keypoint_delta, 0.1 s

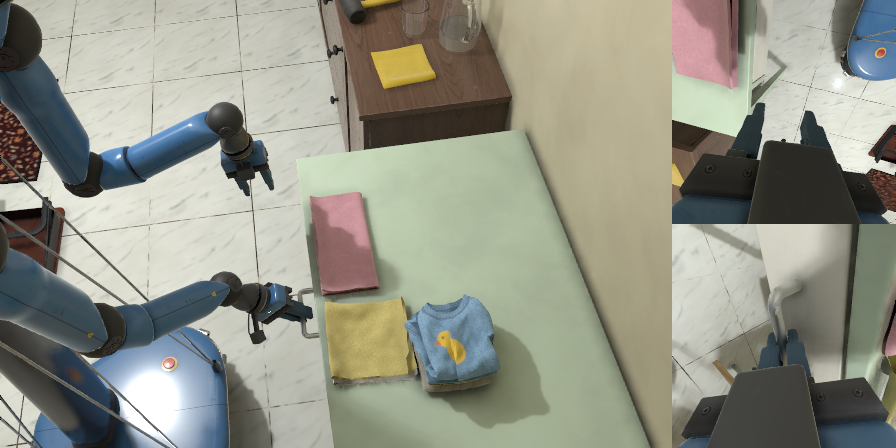R -141 1453 791, 70 71 9, 70 -71 10, 12. L -237 1257 1021, 17 99 2, -98 17 -13, 47. Base. Camera 2172, -4 81 58, 100 5 0

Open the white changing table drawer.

R492499499507494501494508499 L500500500 B500500500
